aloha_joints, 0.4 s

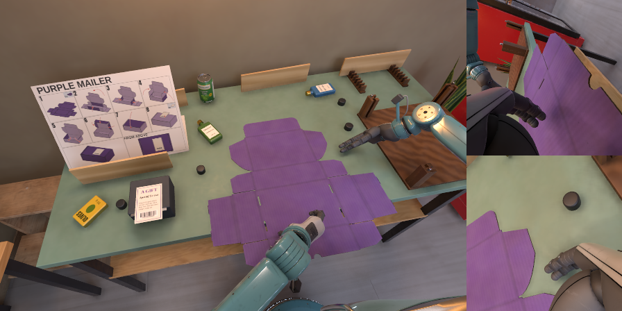R joints 48 29 -32 51 84 -71 57, 572 -213 874, -13 94 -30, 53 -19 -83, 96, tips 15 -12 123, 21 106 124, 4 106 125. L joints 11 25 -53 120 6 -55 -23, 360 24 830, 49 7 -87, -24 97 -6, 92, tips 15 7 124, 21 -100 125, 4 -100 126. Torso joints 347. Base. Camera 143 228 1517, 59 -8 -81, -18 -98 -4
[0.194, 0.443, -0.922, 2.100, 0.113, -0.956, -0.405, 0.96, 0.015, 0.007, 0.124, 0.021, -0.100, 0.125, 0.004, -0.100, 0.126, 0.835, 0.514, -0.558, 0.893, 1.458, -1.241, 0.993, 1.00, 0.015, -0.012, 0.123, 0.021, 0.106, 0.124, 0.004, 0.106, 0.125, 0.347, 0.000, 0.000, 0.000]

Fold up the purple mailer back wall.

[0.274, 0.448, -1.057, 2.075, 0.158, -0.910, -0.563, 0.95, 0.015, 0.007, 0.124, 0.021, -0.100, 0.125, 0.004, -0.100, 0.126, 0.905, 0.421, -0.468, 0.605, 1.573, -1.269, 1.002, 1.00, 0.015, -0.012, 0.123, 0.021, 0.106, 0.124, 0.004, 0.105, 0.126, 0.347, 0.000, 0.000, 0.000]
